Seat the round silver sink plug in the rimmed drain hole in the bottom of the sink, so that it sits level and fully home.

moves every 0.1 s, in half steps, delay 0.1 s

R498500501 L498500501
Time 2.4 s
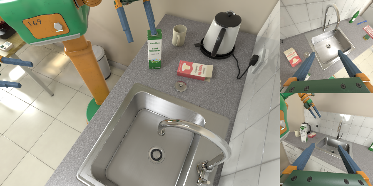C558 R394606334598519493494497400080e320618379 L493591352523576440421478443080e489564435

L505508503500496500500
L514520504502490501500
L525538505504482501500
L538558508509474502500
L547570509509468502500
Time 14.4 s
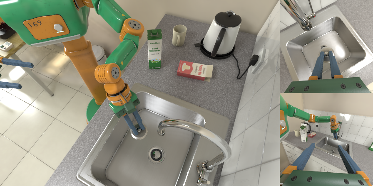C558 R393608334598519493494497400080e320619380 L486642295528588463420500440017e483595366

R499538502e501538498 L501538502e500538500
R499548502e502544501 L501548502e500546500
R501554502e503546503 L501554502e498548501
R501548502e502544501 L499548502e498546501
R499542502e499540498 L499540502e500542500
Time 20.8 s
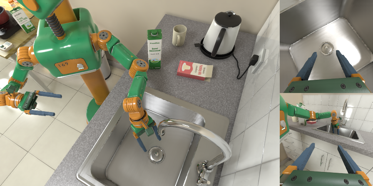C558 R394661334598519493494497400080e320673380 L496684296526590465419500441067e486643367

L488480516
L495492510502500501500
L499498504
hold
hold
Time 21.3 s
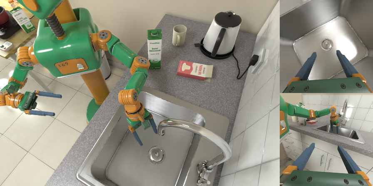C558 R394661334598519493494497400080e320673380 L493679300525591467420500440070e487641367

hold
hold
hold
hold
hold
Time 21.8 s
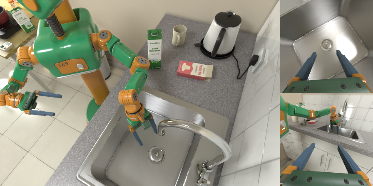C558 R394661334598519493494497400080e320673380 L493679300525591467420500440070e487641367

hold
hold
hold
hold
hold
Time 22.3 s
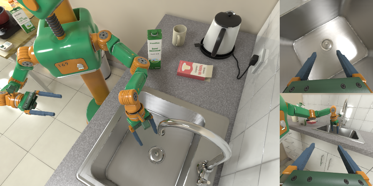C558 R394661334598519493494497400080e320673380 L493679300525591467420500440070e487641367

done
